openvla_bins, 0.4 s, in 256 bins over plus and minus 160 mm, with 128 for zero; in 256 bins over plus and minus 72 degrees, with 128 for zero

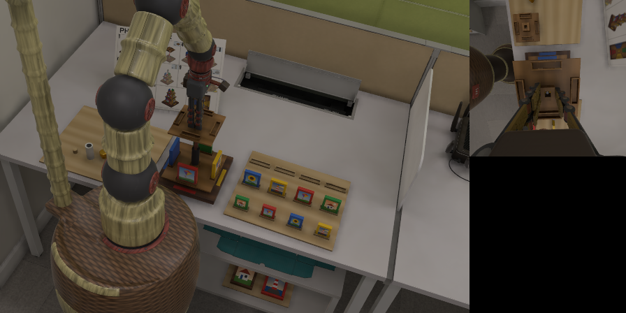R -120 -119 1727, -9 69 71, 30 -66 68, 30. Base. Camera 1454, 9 -68 -73

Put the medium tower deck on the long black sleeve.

125 150 151 128 128 128 36 128 128 128
